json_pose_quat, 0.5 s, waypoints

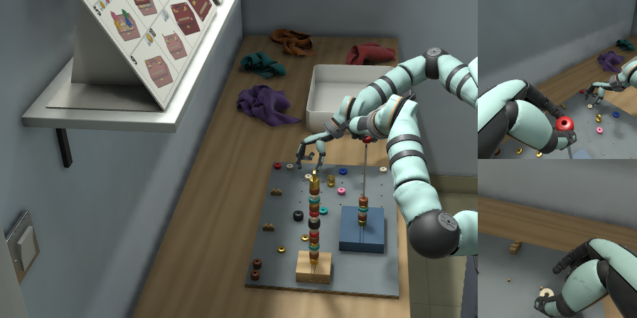R 658 -237 53, 11 56 -82, 98 -20 0, 24, tips 13 14 105, 13 64 106, 5 37 62. L 502 4 301, -16 -55 -82, -96 28 0, 10, tips 13 -23 104, 13 -54 106, 6 -37 55. Base. Camera 516 1463 1176, 17 -83 -54, -98 -17 -5
{"right": {"position": [0.658, -0.237, 0.053], "rotation": [0.191, -0.738, -0.604, -0.231], "gripper": 0.024, "thumb": [0.013, 0.014, 0.105], "index": [0.013, 0.064, 0.106], "middle": [0.005, 0.037, 0.062]}, "left": {"position": [0.502, 0.004, 0.301], "rotation": [0.238, 0.573, -0.763, 0.181], "gripper": 0.010, "thumb": [0.013, -0.023, 0.104], "index": [0.013, -0.054, 0.106], "middle": [0.006, -0.037, 0.055]}, "base": [0.000, 0.000, 0.000]}

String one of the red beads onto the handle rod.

{"right": {"position": [0.657, -0.235, 0.053], "thumb": [0.013, 0.013, 0.105], "middle": [0.005, 0.037, 0.063]}, "left": {"position": [0.501, 0.006, 0.302], "gripper": 0.000, "thumb": [0.014, -0.028, 0.103], "index": [0.013, -0.049, 0.103], "middle": [0.006, -0.037, 0.056]}}
